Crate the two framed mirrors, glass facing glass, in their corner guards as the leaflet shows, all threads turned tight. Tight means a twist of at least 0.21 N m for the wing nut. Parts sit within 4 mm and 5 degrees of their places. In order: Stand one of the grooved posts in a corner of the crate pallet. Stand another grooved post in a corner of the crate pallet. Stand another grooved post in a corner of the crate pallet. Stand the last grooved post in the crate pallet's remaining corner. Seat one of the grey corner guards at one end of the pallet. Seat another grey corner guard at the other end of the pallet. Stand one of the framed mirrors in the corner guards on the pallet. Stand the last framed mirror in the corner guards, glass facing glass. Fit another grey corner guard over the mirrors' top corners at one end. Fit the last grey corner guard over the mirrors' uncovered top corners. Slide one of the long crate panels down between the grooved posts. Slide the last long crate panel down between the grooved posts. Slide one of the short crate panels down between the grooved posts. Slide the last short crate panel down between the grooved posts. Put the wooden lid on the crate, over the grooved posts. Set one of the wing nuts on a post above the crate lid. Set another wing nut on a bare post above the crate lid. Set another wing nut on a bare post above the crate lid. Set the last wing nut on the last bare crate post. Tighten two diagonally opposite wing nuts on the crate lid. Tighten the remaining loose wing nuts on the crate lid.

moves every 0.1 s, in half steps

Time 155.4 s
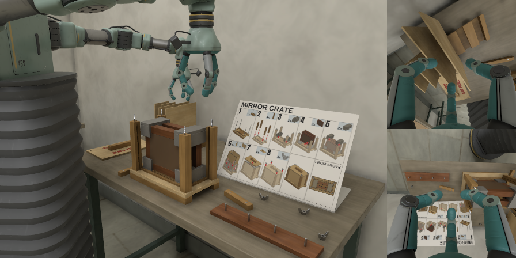C516 R506528445500600500469500595041t500472646i525514646m475514647e454474396 L487561624497600502578503438059t500537647i533481646m468481646e420491604

Lt500488500i490506500m510506500
Lt500488500i490506500m510506500
Lt500495500i491505500m508505500
Lt500495500i496502500m504502500
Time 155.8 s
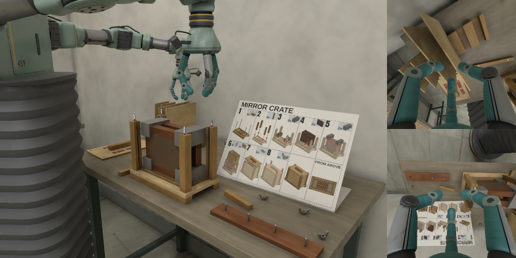C516 R506528445500600500469500595041t500472646i525514646m475514647e454474396 L487561623497600502578503438030t500522647i521488646m480488647e420491604

Lt500499500i500501500
Lt500494498i496503498m505503498
Lt500499500i498501500m502501500
L496498499t500496498i494503498m506503498
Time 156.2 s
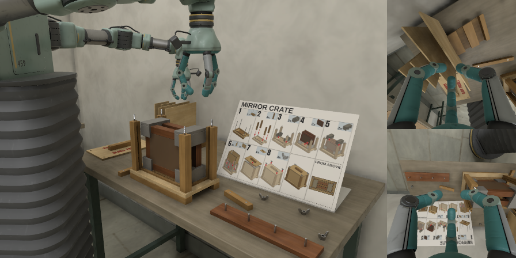C516 R506528445500600500469500595041t500472646i525514646m475514647e453474396 L487561624497600502578503438022t500519646i517490646m484490646e420491604

L494510498t500501501i500500501m499500501
L493524497
L493540497
L494546498
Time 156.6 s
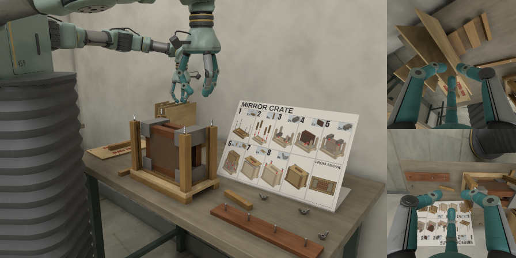C516 R506528445500600500469500595041t500472646i525514646m475514647e453474396 L486566624497600502578503438023t500520647i517490646m483491646e420493604

L496542499
L497532497
L497516497
hold
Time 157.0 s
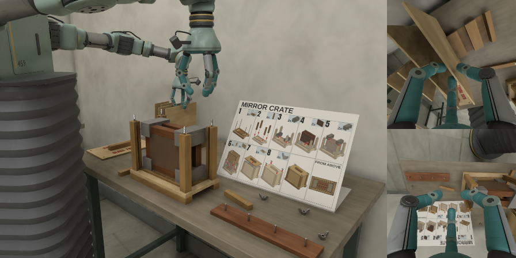C516 R506528445500600500469500595041t500472646i525514646m475514647e454474396 L486572624497600502578504438023t500520647i517490646m483490646e420496603

hold
L497496497
hold
Lt500497500i498501500m503501500
Lt500495500i496502500m504502500
Lt500495500m504502500
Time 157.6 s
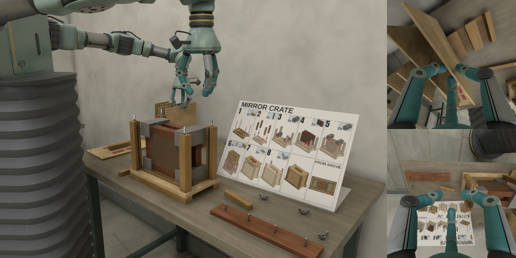C516 R506528445500600500469500595041t500472646i525514646m475514647e453474396 L486572624497600502578503438018t500516647i515492646m485492647e420497603

Lt500495500i496502500m504502500
Lt500495500i496502500m504502500
Lt500495500i496502500m504502500
Lt500495500i496502500m504503500
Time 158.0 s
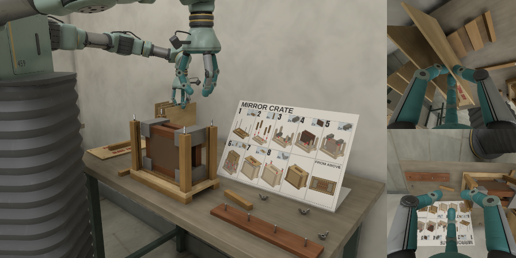C516 R506528445500600500469500595041t500472646i525514646m475514647e454474396 L486572624497600502578503438009t500511647i511493647m489493647e420497603

Lt500500499i496503500m504503500
Li495503500m500501500
Lt500501499i495504499m499500499
Lt500499500m501501499
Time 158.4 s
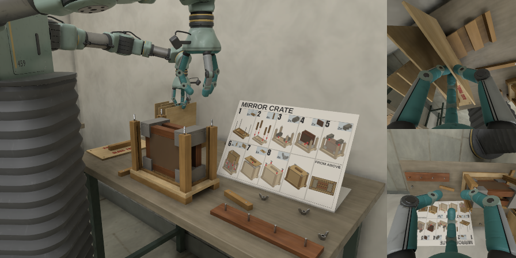C516 R506528445500600500469500595041t500472646i525514646m475514647e454474396 L486572624497600502578503438006t500513647i507495647m490494647e420497603

Lt500494498i495504497m507504497
Lt500490496i491506494m512507494
Lt500487494i488508491m514509492
L497494497t500488494
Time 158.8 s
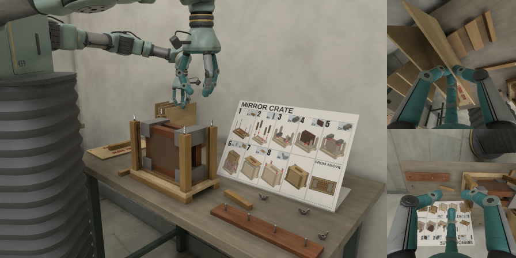C516 R506528445500600500469500595041t500472646i525514646m475514647e454474396 L486572624497600502578503438001t500511647i506496646m494496646e420497603

L497476497m513508492
L495452496
L494426487500504500500
L493412474500510500500i487508491
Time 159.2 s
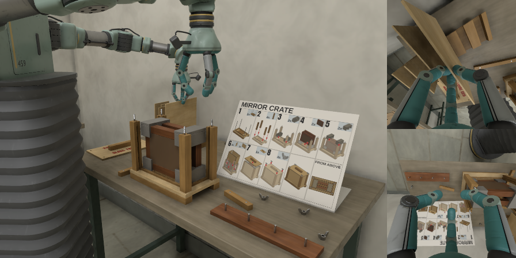C516 R506528445500600500469500595041t500472646i525514646m475514647e453474396 L486564623498600502577503437001t500511647i506496646m494496646e419494604

L491400445498522499500
L489394417497534501500
L488388395497542501500
L488388386499546502500
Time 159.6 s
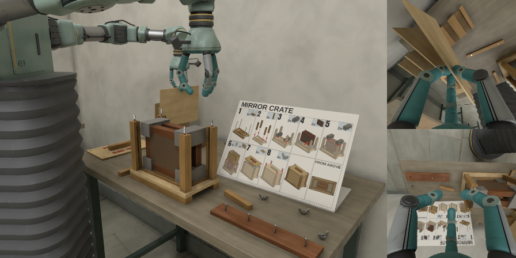C516 R506528445500600500469500595041t500472646i525514646m475514647e453474396 L485546609498600502563502422001t500511647i506496646m494496646e415485607

L486386385499548502500
L486386385497548501500
L486386385497548501500
L486388384497548501500
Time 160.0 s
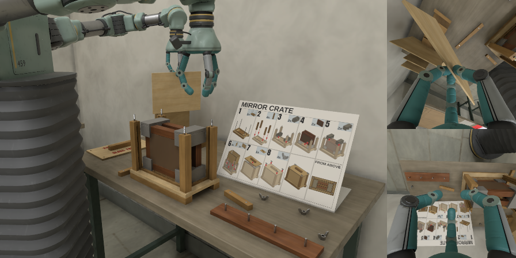C516 R506528445500600500469500595041t500472646i525514646m475514647e454474396 L483527589499600502538502407001t500511647i506496646m494496646e414477606

L486394379497548501500
L486402373497548501500e536436460
L485420364498550499500
L484438355500550500500
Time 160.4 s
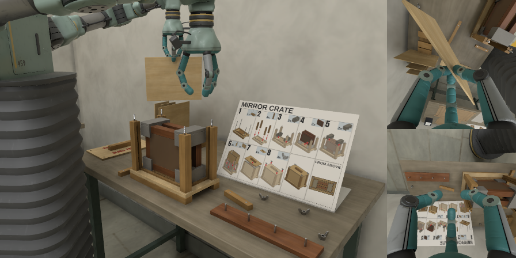C516 R506528445500600500469500595041t500472646i525514646m475514647e454474396 L481511566499600501508501400001t500511647i506496646m494496646e419466600

L483462348500550500500
L482480344497548501500
L483492342497548501500
L483496342497548501500
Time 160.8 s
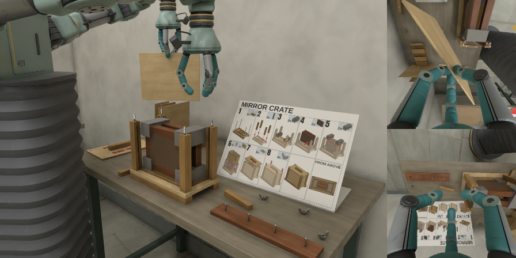C516 R506528445500600500469500595041t500472646i525514646m475514647e454474397 L478507539499600501478501402001t500511647i506496646m494496646e429461591

L481498341498548499500
L481498341498546499500
L481498341498546499500
L480496343498546499500
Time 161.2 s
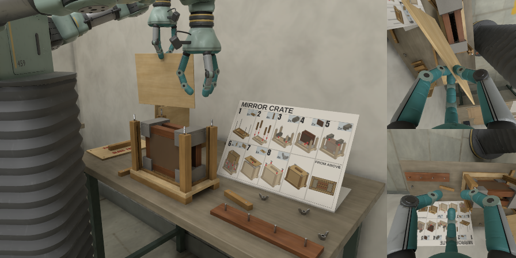C516 R506528444500600500469500595041t500472646i525514646m475514647e454474397 L475508511500600501451501413001t500511647i506496646m494496646e441458575

L482496350498546499500
L483498363498542499500
L488510401498530499500
L492522443498516499500
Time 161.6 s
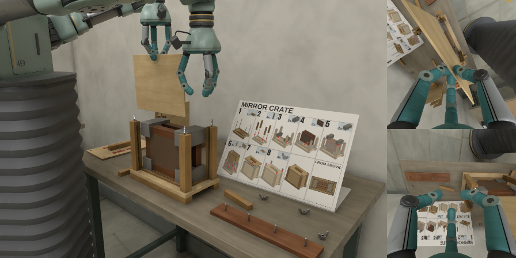C516 R506528444500600500469500595041t500472646i525514646m475514647e454474396 L473509489500600501432501426001t500511647i506496646m494496646e450456556

L494520481
L496510499
hold
hold
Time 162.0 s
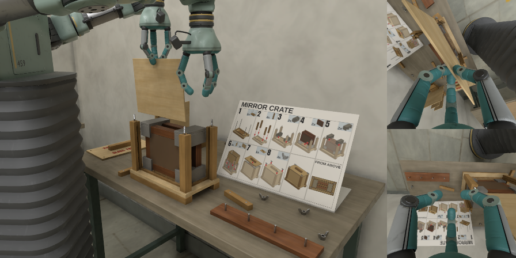C516 R506528444500600500469500595041t500472646i525514646m475514647e454474396 L473511488500600500432500427001t500511647i506496646m494496646e451458554

hold
hold
hold
hold
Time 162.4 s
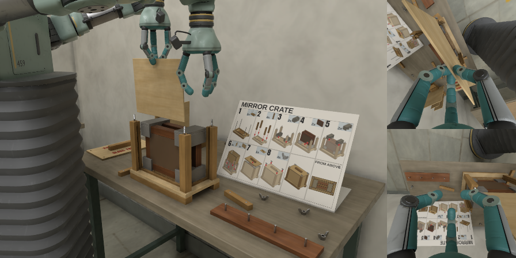C516 R506528444500600500469500595041t500472646i525514646m475514647e454474396 L473511488500600500432500427001t500511647i506496646m494496646e451458554

L497498503
hold
hold
hold
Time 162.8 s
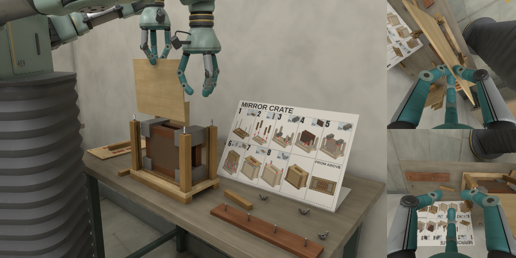C516 R506528444500600500469500595041t500472646i525514646m475514647e454474396 L473511488500600500432500427001t500511647i506496646m494496646e451458555

L496514500499500504500
L496530500498498506500
L497540503498498506500
L497534501e512538502
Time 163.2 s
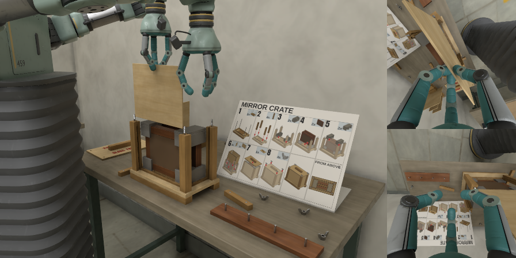C516 R506528444500600500469500595041t500472646i525514646m475514647e454474396 L473516488497600499432498426001t500511647i506496646m494496646e452461555

L497520501e509526499
hold
hold
hold
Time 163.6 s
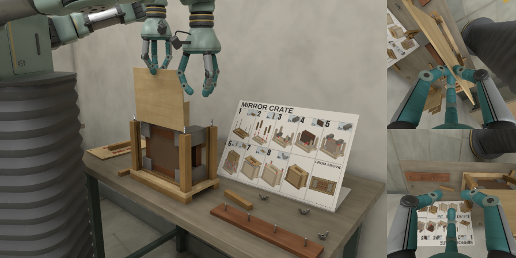C516 R506528444500600500469500595041t500472646i525514646m475514647e454474396 L473518488497600499432498426001t500511647i506496646m494496646e453464556

L496500499
L496504499
L496510500
L496510500
